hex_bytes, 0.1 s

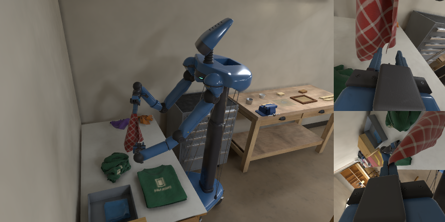R -223 812 1461, -2 69 -72, 13 72 68, 6. L -183 1057 1382, -7 22 97, 100 0 7, 40. Base. Camera 1206, 1 48 88, 100 -3 0

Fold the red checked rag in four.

800800800800800800F1380080080080080080091E800800800
